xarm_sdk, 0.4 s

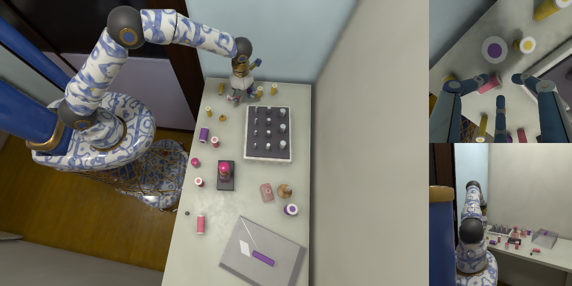R 598 188 57, 3 2 -100, 24 -97 -1, 46, tips 0 -31 147, 27 16 147, -26 16 147. Base. Camera 578 -327 831, -11 35 -93, 99 3 -10
arm.set_servo_cartesian([598.4, 188.2, 57.4, -179.2, -2.1, 13.9])
arm.set_gripper_position(274)
arm.move_thumb(0.0, -31.0, 146.9)
arm.move_index(26.8, 15.6, 146.6)
arm.move_middle(-26.3, 15.6, 147.0)
base.move(0.0, 0.0, 0.0)

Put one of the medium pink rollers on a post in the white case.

arm.set_servo_cartesian([599.6, 187.4, 55.7, -180.3, -0.7, 13.5])
arm.move_thumb(0.0, -31.4, 146.9)
arm.move_index(26.9, 15.7, 146.6)
arm.move_middle(-26.3, 15.7, 147.0)
